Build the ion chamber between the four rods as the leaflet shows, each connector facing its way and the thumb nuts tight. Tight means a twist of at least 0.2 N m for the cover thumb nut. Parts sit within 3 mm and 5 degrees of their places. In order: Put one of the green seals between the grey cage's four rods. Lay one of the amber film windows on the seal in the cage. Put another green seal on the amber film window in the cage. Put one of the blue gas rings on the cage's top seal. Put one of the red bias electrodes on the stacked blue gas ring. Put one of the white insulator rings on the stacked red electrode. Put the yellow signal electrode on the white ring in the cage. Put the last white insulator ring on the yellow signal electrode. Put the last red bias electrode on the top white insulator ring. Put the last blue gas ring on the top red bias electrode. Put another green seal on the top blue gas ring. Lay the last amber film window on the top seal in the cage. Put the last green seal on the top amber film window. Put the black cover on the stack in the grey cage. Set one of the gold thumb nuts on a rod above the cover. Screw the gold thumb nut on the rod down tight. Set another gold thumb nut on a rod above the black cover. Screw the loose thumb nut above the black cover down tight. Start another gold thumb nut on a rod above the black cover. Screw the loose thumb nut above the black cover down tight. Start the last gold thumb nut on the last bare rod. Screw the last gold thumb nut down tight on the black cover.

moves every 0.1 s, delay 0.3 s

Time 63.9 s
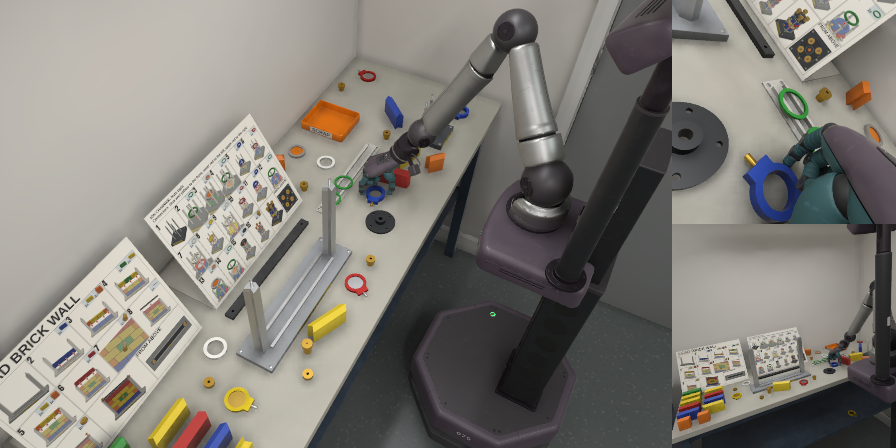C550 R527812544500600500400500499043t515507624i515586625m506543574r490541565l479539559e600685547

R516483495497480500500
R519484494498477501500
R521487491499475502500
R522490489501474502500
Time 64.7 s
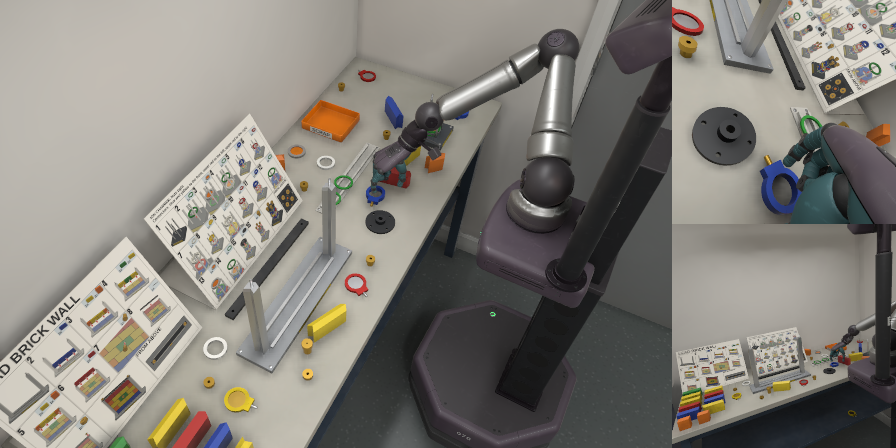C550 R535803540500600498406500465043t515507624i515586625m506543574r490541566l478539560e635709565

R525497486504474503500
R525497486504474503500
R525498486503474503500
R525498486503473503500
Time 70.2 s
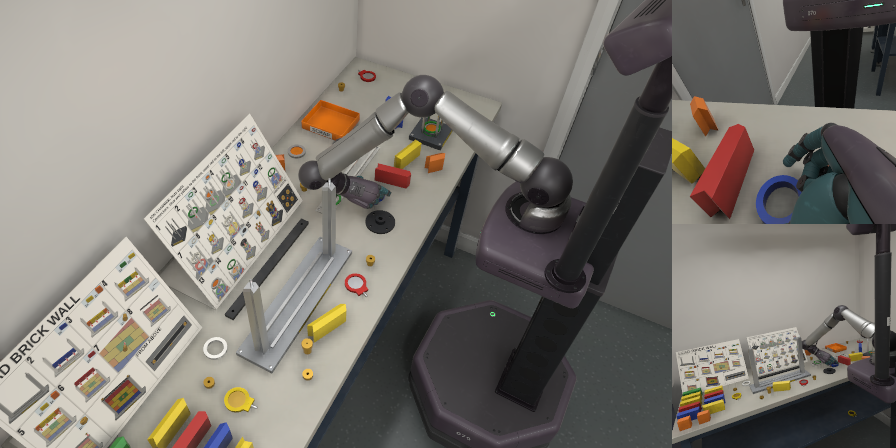C550 R527809543535571562587500451043t515507624i515586625m506543574r490541566l478539560e550719532

Rt500504500i500496500
hold
Rt500504500i500496500
R502499500t500504500i500495500
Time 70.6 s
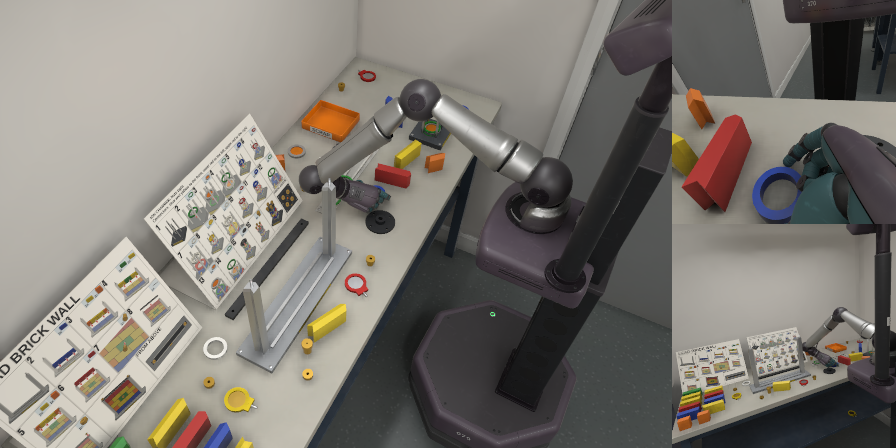C550 R527813543535571562587500451043t515507624i515586625m506543574r490541566l478539560e549721531

Ri500495500
Rt500503500i500495500
Rt500504500i501495500
Rt501516498i502484498m500500497r500500497l501500498
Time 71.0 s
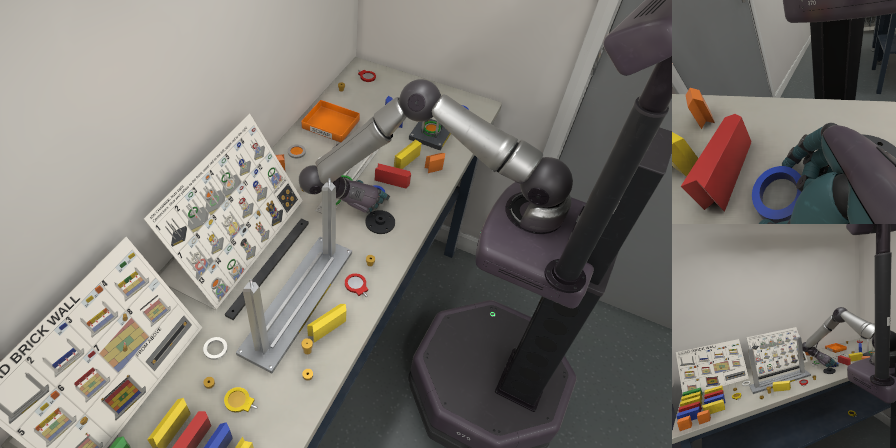C550 R527813543535571562587500451035t515512624i515581626m506543574r490541566l478539560e549721531

Rt502527495i503475494
Rt502529494i503473493m500500497r500500497l501500497
Rt503531493i504470492m500500497r500500497
Rm500500497l501500498
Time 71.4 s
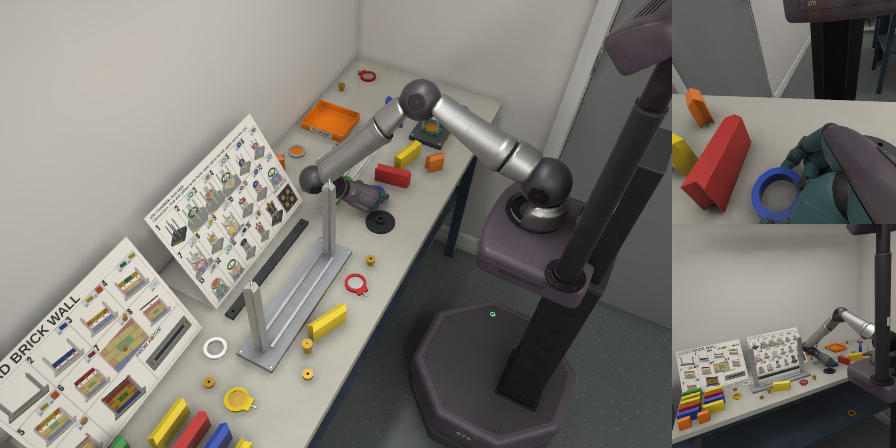C550 R527813543535571562587500451032t515514624i515578626m507544573r490541564l479539558e549721531

Ri503471492m500500497r500500497l500500498
Rm500500497l500500498
Rm500500497r500501497l500500498
hold
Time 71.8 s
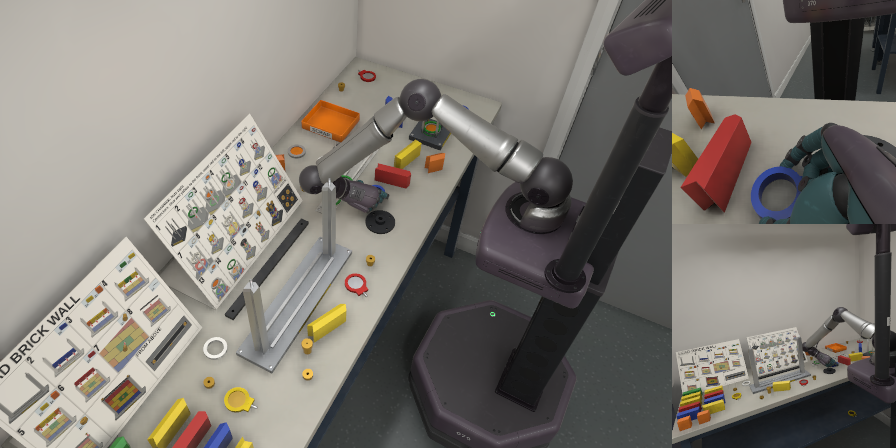C550 R527813543535571562587500451031t515514624i516577626m507544569r490540561l479539556e549721531

Rm500500497r500501497l500501498
R501497500
R501487500
R502474501500498500500m500501499r500501499l500501499
R507462502500492501500
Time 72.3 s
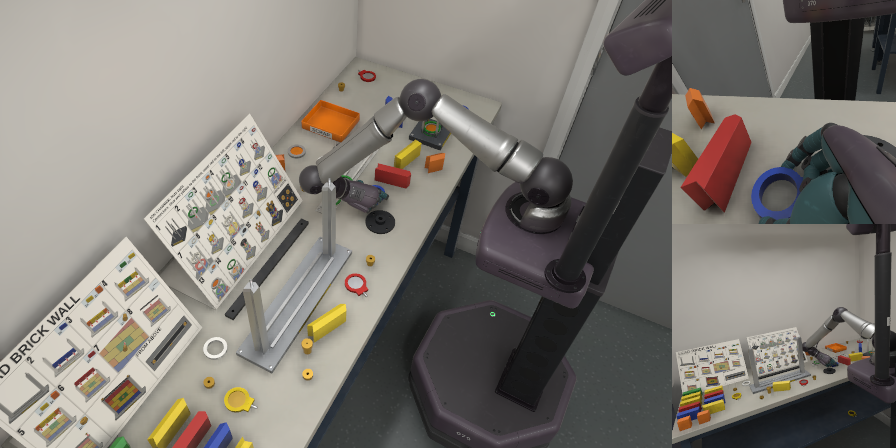C550 R527813543535571562587500451031t515514625i514577625m507544565r490541558l479540553e549721531

R513455504500485501500
R520456506501479502500
R525459509501476502500
R528464510501475502500
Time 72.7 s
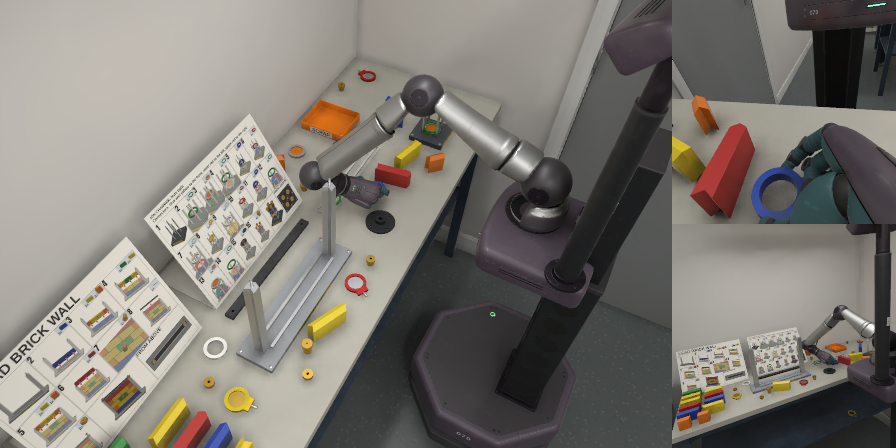C550 R527807543533571563588500453032t515514625i514577625m507544563r490542556l478541551e550716531

R529468512500474502500e536453498
R530472512500474501500
R531475513500473501500
R532477513500473501500
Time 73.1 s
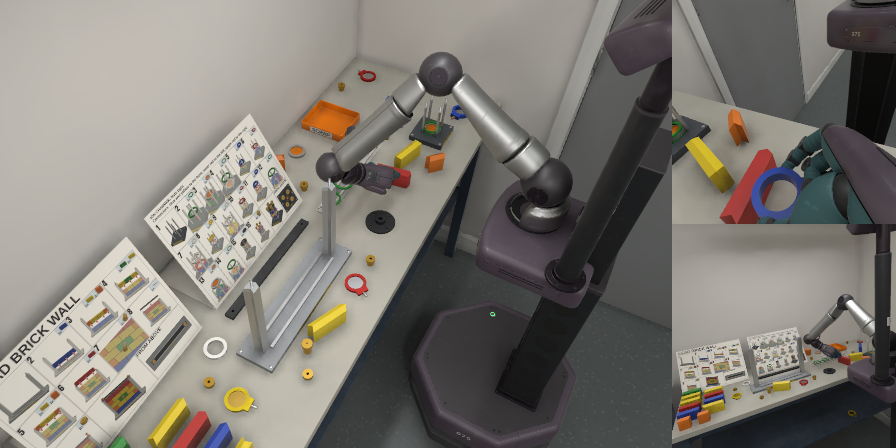C550 R533794546516571569597503475032t515514625i514577625m507545563r490542556l478541551e559699530

R533477513500473502500
R534478514500474502500
R535478515500474502500
R537480517500474502500
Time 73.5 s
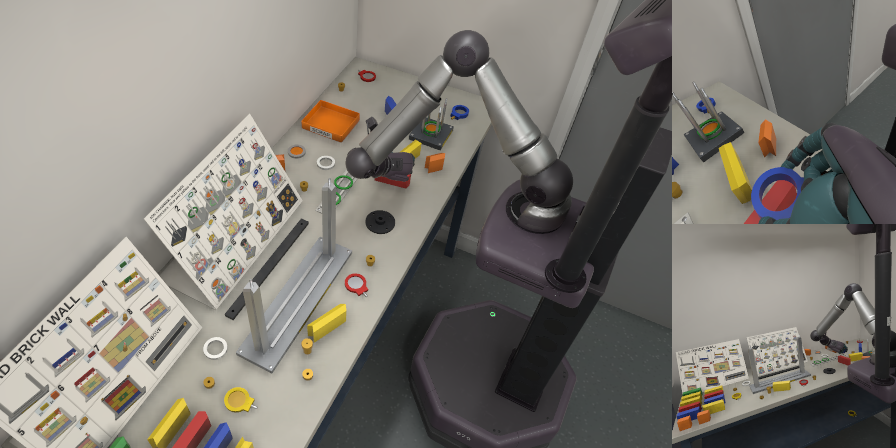C550 R541786550494571570600505504032t515514625i514577625m507545563r490542556l478541551e571685528

R540481520499473502500
R546484524499474502500
R551486531499474502500
R550490542499478502500
